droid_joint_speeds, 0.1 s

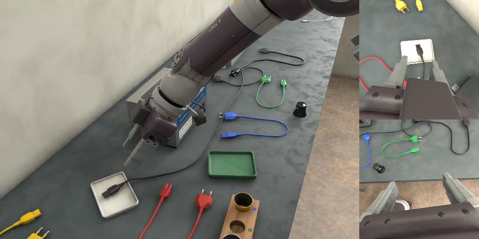R joints 69 5 28 129 78 44 24, 295 -381 150, 66 17 -73, 26 -96 2, 94. L joints 2 19 51 66 -60 29 95, 580 296 112, 42 43 -80, 72 -69 1, 48. Torso joints 666. Camera 206 620 538, 49 -65 -58, -82 -58 -5

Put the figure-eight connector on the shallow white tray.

[-0.01, 0.00, 0.00, 0.00, 0.00, 0.00, 0.00, 0.00, -0.16, -0.27, 0.15, 0.13, -0.16, 0.13, 0.19, 0.49, 0.000]
